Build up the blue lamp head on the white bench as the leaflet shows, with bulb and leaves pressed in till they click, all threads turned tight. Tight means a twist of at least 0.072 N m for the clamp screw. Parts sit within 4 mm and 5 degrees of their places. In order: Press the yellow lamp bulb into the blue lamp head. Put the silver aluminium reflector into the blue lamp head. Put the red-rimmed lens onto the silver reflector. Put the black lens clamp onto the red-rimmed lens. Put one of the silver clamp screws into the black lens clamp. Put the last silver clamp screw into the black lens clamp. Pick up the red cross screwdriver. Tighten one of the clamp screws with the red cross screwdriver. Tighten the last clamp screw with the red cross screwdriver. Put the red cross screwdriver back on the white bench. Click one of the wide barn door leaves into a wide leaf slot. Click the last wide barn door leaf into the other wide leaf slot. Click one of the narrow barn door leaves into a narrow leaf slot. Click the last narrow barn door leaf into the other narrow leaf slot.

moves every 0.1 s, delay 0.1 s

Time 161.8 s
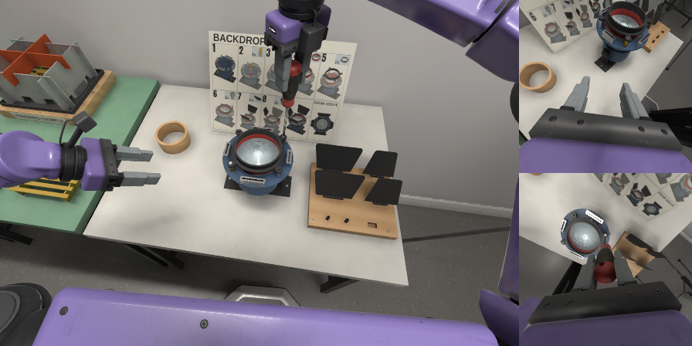C559 R514583352500600500577500564032e578539298 L441617324568564535546500411056e369560231 E504559

R500500499500431500500
R500500499500431500500
R500500499500431500500
R500501499500435500500
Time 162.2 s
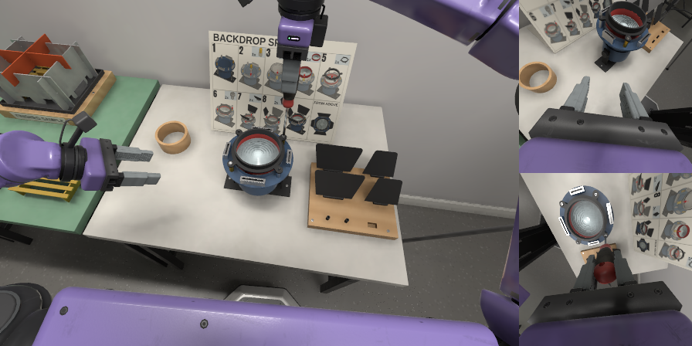C559 R514583352500600500509500600032e577538298 L441617324568564535546500411056e369560231 E504559

R500504499499453500500
R500506500
R501505500500491500500
hold
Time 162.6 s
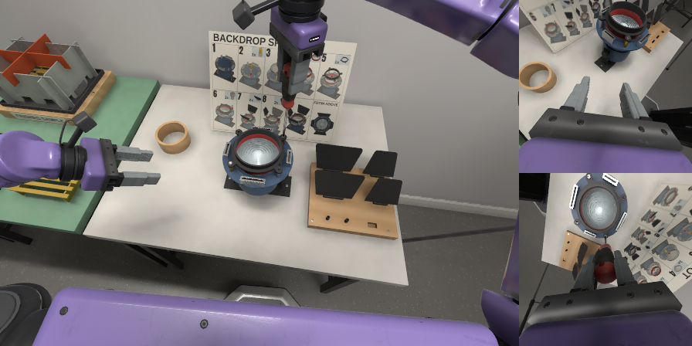C559 R514584352500600500452500588032e577538297 L441617324568564535546500411056e369560231 E504559

hold
hold
hold
R500503501499520500500
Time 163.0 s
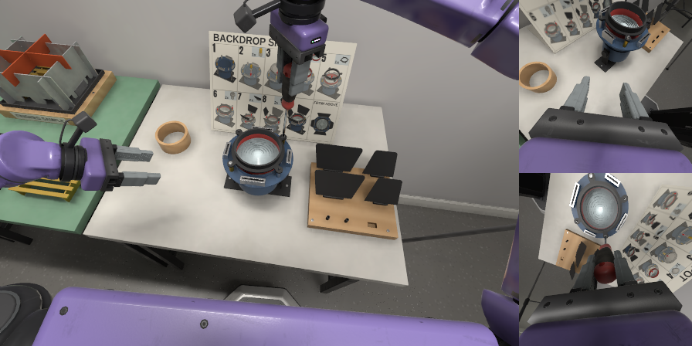C559 R514584352500600501450499587032e578538298 L441617324568564535546500411056e369560232 E504559

R500503501499541500500
R500503501499557500500
R500503500500563500500
R500503500500565500500e502507503
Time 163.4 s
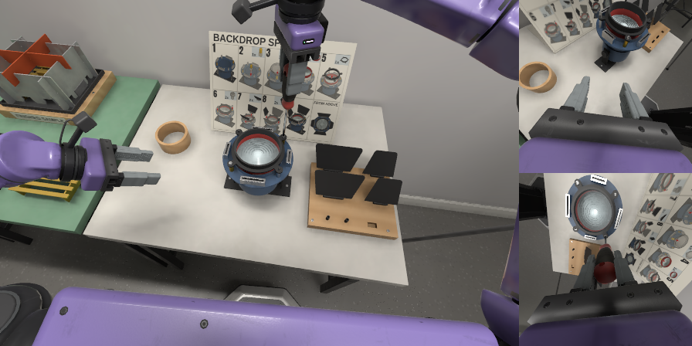C559 R514584352500600500481500598032e578538298 L441617324568564535546500411056e369560232 E504559

R500503500500565500500
R501503501499565500500
R501503501499565500500
R501503501499565500500
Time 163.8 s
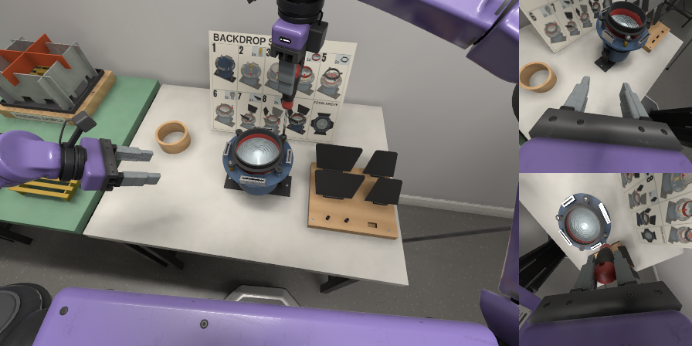C559 R514584352500600500551500586032e578539299 L441617324568564535546500411056e369560232 E504559

R501503500500564500500
R501503500500557500500
R501503500500550500500
R501503500499544500500
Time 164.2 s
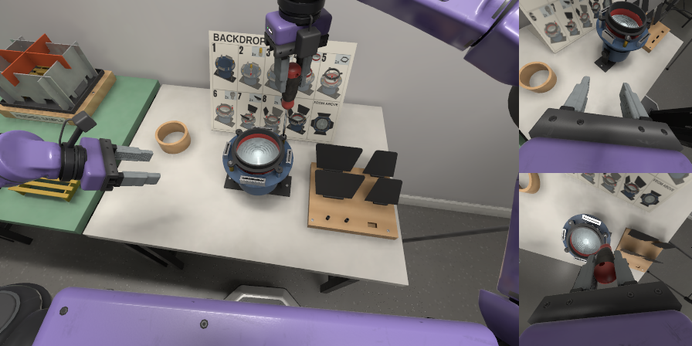C559 R515584353500600500595500532032e578541299 L441617324568564535546500411056e369560232 E504559

R500502501499541500500
R500502500499540500500
R500502500499540500500
R501502500500540500500
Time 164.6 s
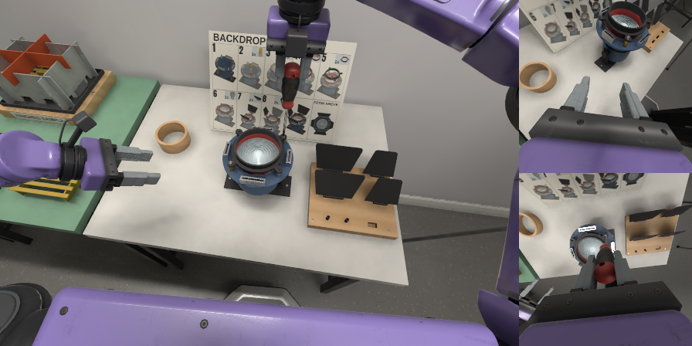C559 R515584353500600500599500485032e578541299 L441617324568564535546500411056e369560232 E504559

R501502500500540500500
R501502500500540500500
R501502500500540500500
R501502500499540500500
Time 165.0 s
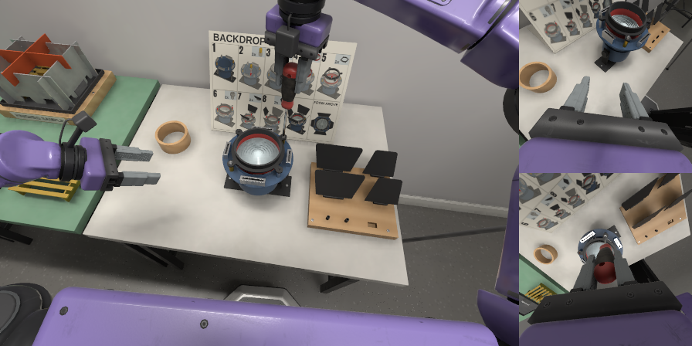C559 R515584353500600500583500444032e579542300 L441617324568564535546500411056e369560232 E504559

R501502500499539500500
R501502500499533500500
R500502500500525500500
R500502500500519500500
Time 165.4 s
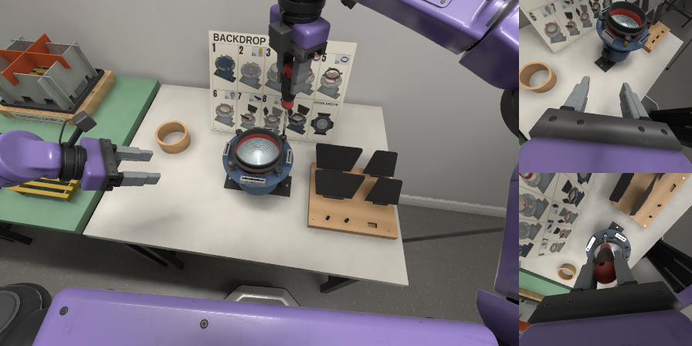C559 R515584352500600500553500415032e579543300 L441617324568564535546500411056e369560231 E504559

R500502500500516500500
R500500500500500500500
hold
hold
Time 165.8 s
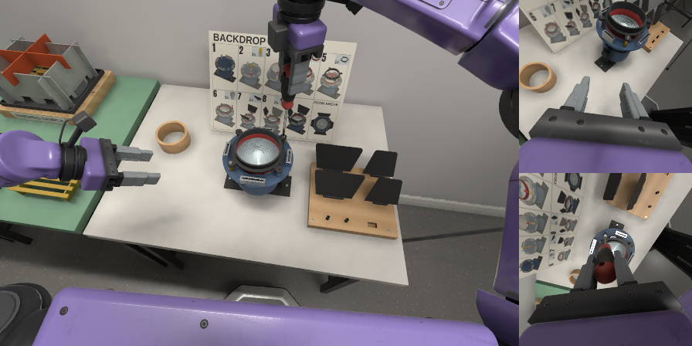C559 R515584352500600500540500408032e579543300 L441617324568564535546500411056e369560232 E504559

hold
hold
R501501500500501500500
R501502501500503500500
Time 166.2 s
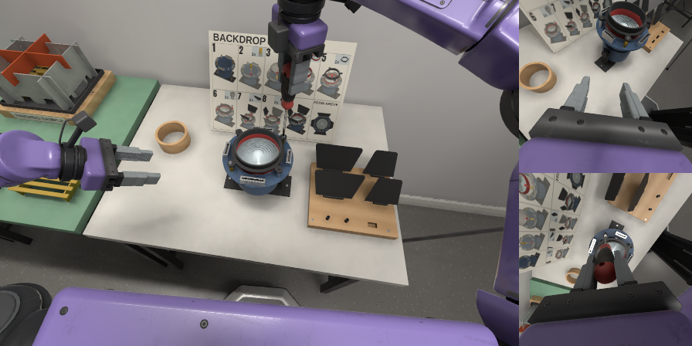C559 R515584352500600500544500410032e579543300 L441617324568564535546500411056e369560231 E504559

R501502501500509500500
R501502501500515500500
R500502501500513500500
R500502501500509500500
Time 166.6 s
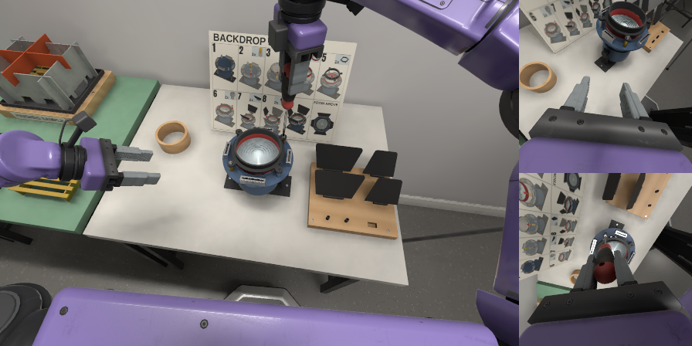C559 R515584353500600500536500407032e579544300 L441617324568564535546500411056e369560232 E504559

hold
hold
hold
R500497500500498500500
R500492500500492500500
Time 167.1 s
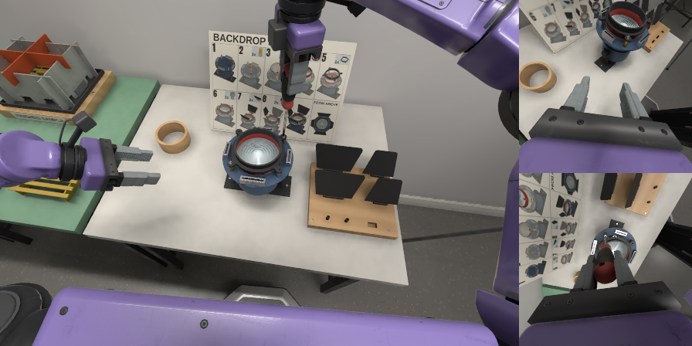C559 R515584353500600500531500405032e579544300 L441617324568564535546500411056e369560232 E504559

R500490500500475500500
R500490500500457500500
R500495499500443500500
R501497500500437500500
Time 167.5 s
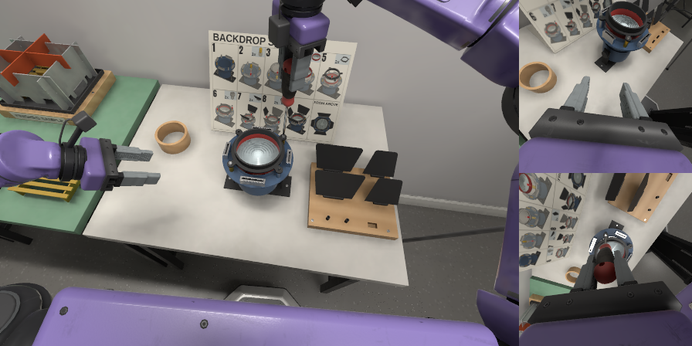C559 R515582352500600500552500414032e578542299 L441617324568564535546500411056e369560231 E504559

R501498501500436500500
R500498500500435500500
R500497500500435500500
R499497499500435500500
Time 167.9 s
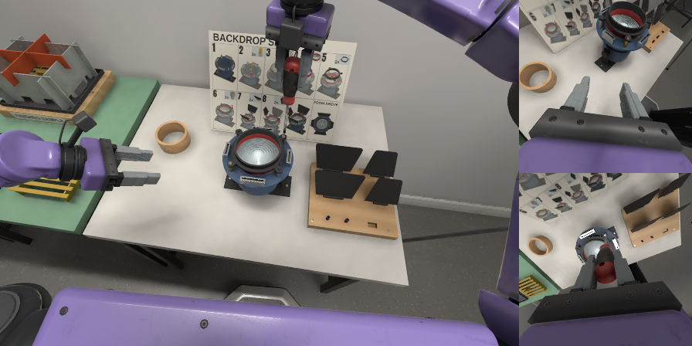C559 R515581353500600500595500470032e578540298 L441617324568564535546500411056e369560231 E504559

R500498500500436500500
R500497499501439501500
R500489498502454503500
R500480494504471506500
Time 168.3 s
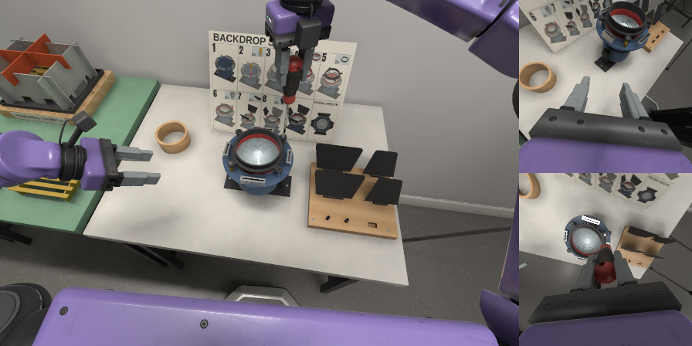C559 R515580353500600500591500541032e577538298 L441617324568564535546500411056e369560231 E504559

R501475486506483510500
R502475476508487514500
R503484467509487517500
R504493460509487518500 L503499499
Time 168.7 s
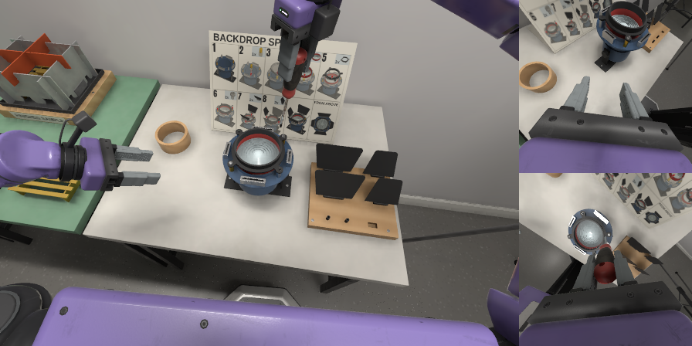C559 R515574349490599505575504566032e585537295 L441617324568564535546500411056e369560231 E504559

R504503457508487519500 L511496497499503499500
R504510456507487519500 L523492493497506499500
R503515457506487520500 L537487489495510498500
R503519458505486520500 L549483486493512497496
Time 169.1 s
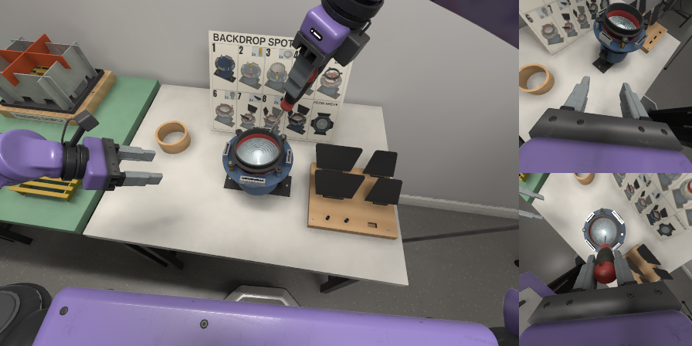C559 R516573336468594512563511577032e603545289 L444616323570564532543498410056e369561233 E504559

R503522460504486520500 L556479484492514496500
R503524461504486520500 L559477483492515496500
R502527463503486520500 L559477482492515496500
R502529464502486520500 L559477482492515497500
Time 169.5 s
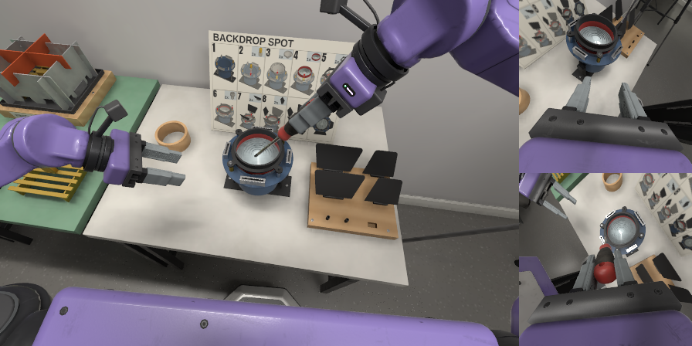C559 R517579323446584511546518587032e618558280 L461610319576564516529489405052e367567244 E504559

R502532467501486521500 L559478482492515497500
R502534470501487521500 L559479482492515497500e521533568
R501537474500487521500 L558482482492515497500
R501537479499487520500 L556485483492514497500
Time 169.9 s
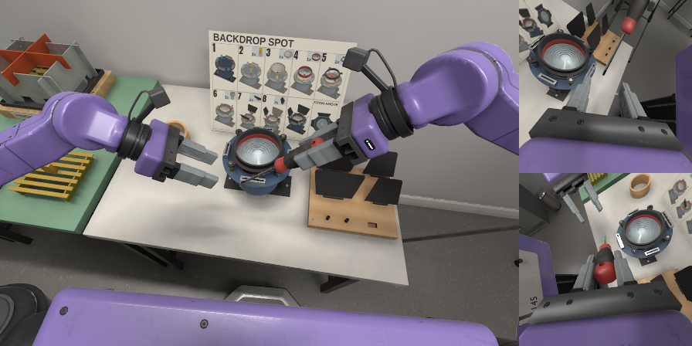C559 R518589311427569503527524593032e628570268 L481602313579562497512480403052e370577265 E504559

R500533485499489517500 L548490485493512498500
R500527490499491513500 L537496488494510498500
R500517494499495508500 L523499492
hold
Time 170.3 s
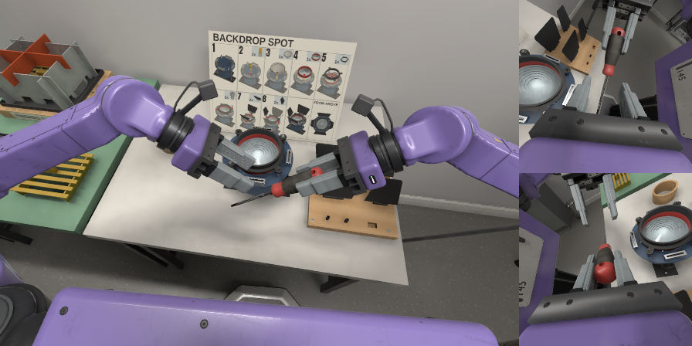C559 R518600305415553492509529595032e631577259 L497599308578559480497471404052e380585284 E504559

hold
hold
hold
hold
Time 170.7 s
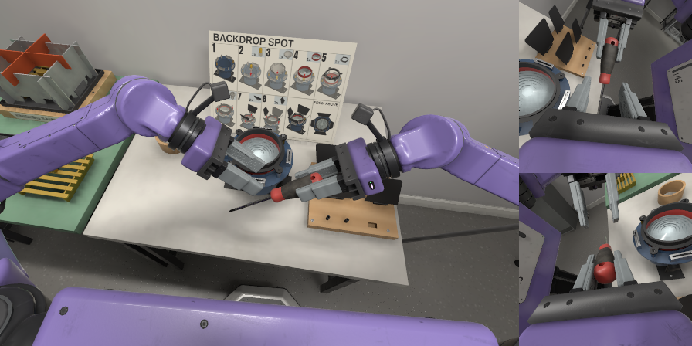C559 R518603305414550490506530595032e631578259 L500599307578558477495470405052e382586287 E504559

L509506498
L517512495
L526518492500501500500
R500500500500499501500 L529520491
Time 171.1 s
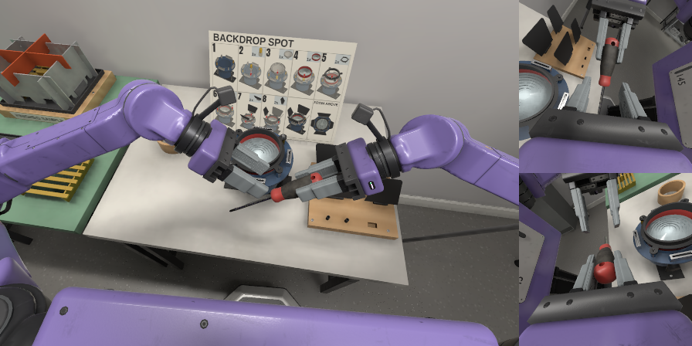C559 R518603305414550490506530595032e631578259 L503601306578558477495470405052e383587288 E504559

L526519492
L520515494
L511509497
L505504498
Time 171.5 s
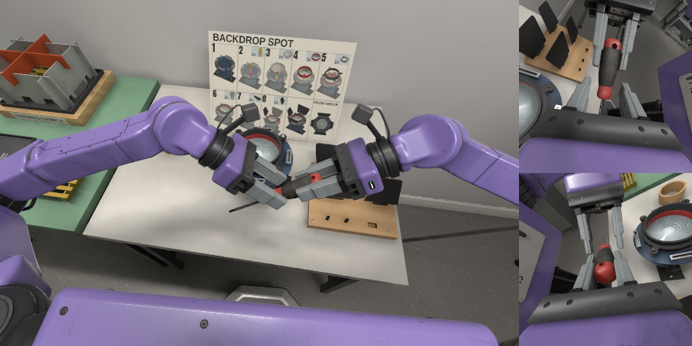C559 R518603305414549489505530595032e631578259 L511607304578558476494470405052e389590293 E504559

hold
L500500499500500500460
L500500500500500500460
L500500500500500500460
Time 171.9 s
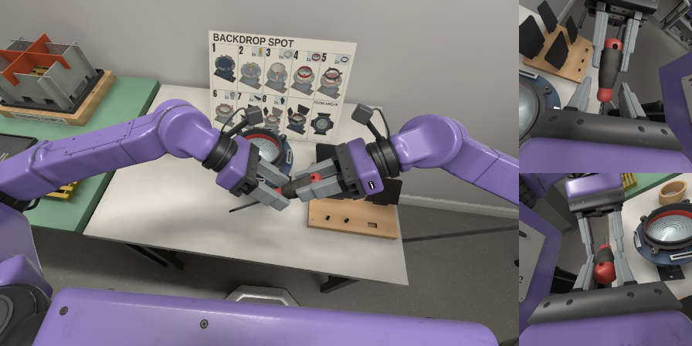C559 R518603305414549489505530595032e631578259 L512607304578558477494470405034e390591294 E504559

L500500500500500500490
L500500500500500500490
L500500500500500500490
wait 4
R500500500500500500524
hold
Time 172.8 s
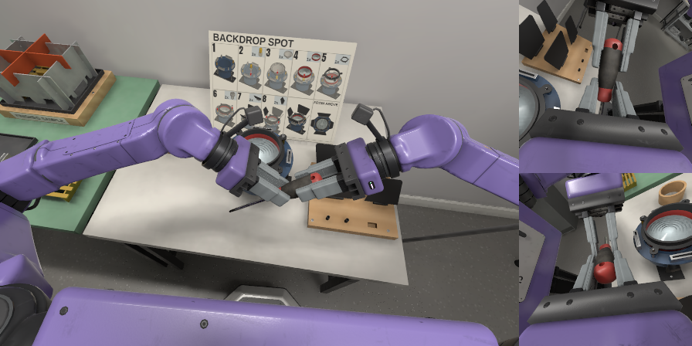C559 R518603305414549489505530595037e631578259 L512607304578558476494470405028e390591294 E504559

hold
L500499500
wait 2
R511493501
R523487503
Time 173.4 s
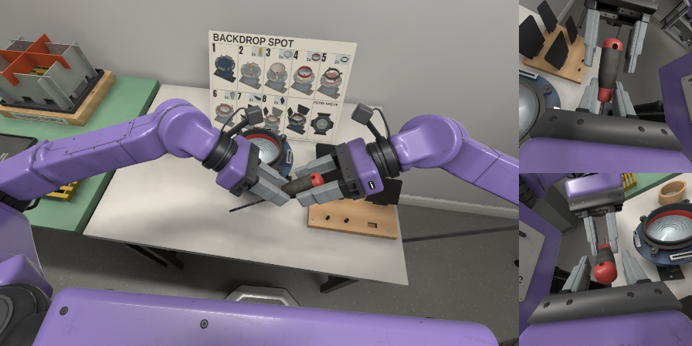C559 R518603305414549489505530595056e631578259 L512607304578558477494470405028e390591294 E504559

R535481508500500499500
R539482515499500498500 L499500501501499501500
R537492530498499496500 L494503511501495502500
R532505545496499494468e493507523 L487505524502490504500
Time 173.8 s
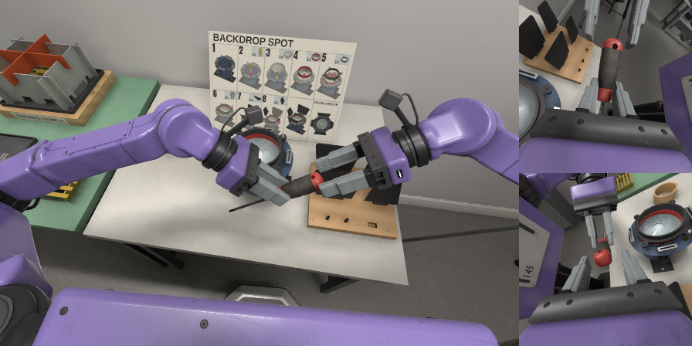C559 R528597308414550489506530595056e633576254 L512607304578558477494470405028e390591294 E504559

R526519556495498493500e488510538 L479506540502485505500
R523528560495498493500 L474505553503481507500
R523534559495499493500 L472503560503478508500e490490492
R526537556495499492500 L471500563503477509500e494490496
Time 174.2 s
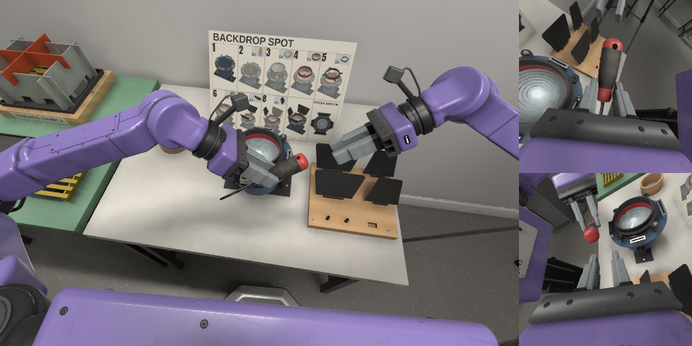C559 R538603326418556485506534594024e630578262 L505609317577563492512472405028e386588291 E504559

R529540553495499492500 L469499563503476509500
R532541550495499492500 L466500562502476509500
R535543547495499492500 L462503558502476510500
R537544544496499492500 L457509552501476510500
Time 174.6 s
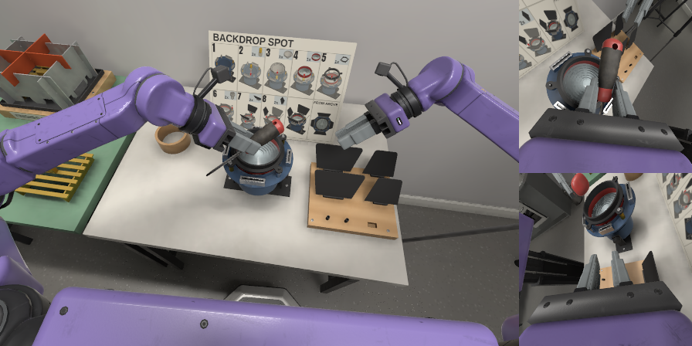C559 R547615343423561480508539592024e623580275 L495609337570571513540477411028e384585290 E504559

R537547539496499492500 L452517541500476510500
R534549533496499492500 L449526528500476510500
R524547524496499493500 L449535512499477509500
R513541514496499494500 L452542498498477509500
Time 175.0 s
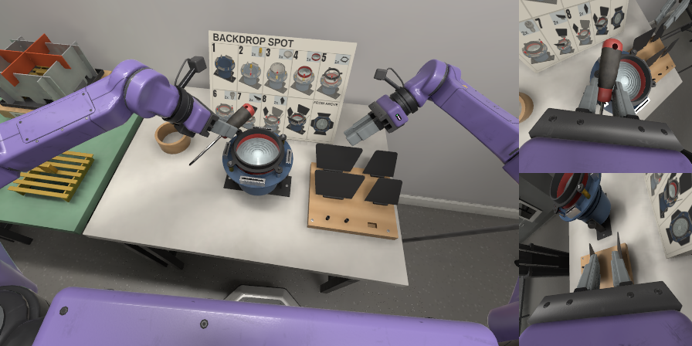C559 R559630356428566476510544589024e614582286 L479615350555578530564483425028e381582287 E504559

R505527506 L457548486497477509500
R501515502 L462550479497477510500
L467552474496477509500e491507480
L471554473496477509500e494510485
